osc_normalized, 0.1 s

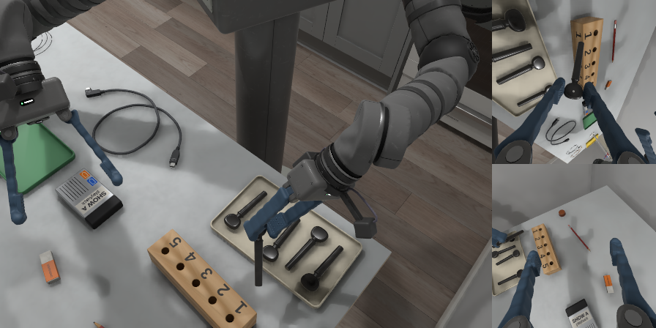R 343 -507 246, 75 1 -66, 3 -100 2, 124. L 462 -249 138, -14 -58 -80, 3 -81 58, 33. Camera 760 -433 795, -52 26 -81, 44 90 1

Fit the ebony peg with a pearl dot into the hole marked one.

[0.000, 0.000, 0.000, 0.000, 0.000, 0.000, -1.00, 0.046, -0.047, 0.026, -0.020, 0.125, 0.128, 0.59]
